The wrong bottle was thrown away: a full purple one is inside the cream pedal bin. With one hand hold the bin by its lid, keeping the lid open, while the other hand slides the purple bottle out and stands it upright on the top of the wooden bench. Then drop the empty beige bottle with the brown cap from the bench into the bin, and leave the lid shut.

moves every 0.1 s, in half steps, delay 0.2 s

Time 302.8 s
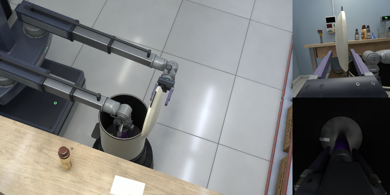C561 R504947440500600500594500467074e481884449 L544870446468477408406500533059e540884513

R499498502500500500494 L499496502500500500494
hold
R500498500500500500494 L500498500500500500494
hold
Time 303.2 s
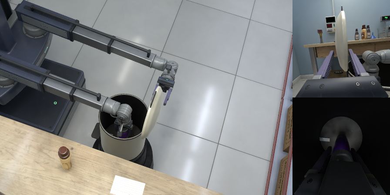C561 R504947440500600500594500467062e481884449 L544870446468477408406500533047e540884514

R498498499500500500494 L498498499500500500494
L497496501
R498498499500500500494 L497496501498500499494
R500498500
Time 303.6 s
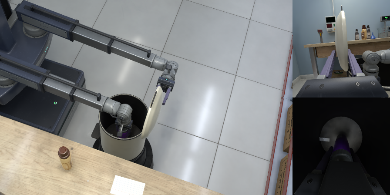C561 R504947440500600500594500467052e481884449 L544871446468477408406500533035e540884513

R500498500500500500494 L499498502500500500494
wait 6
L499498504500500500509
hold
hold
hold
hold
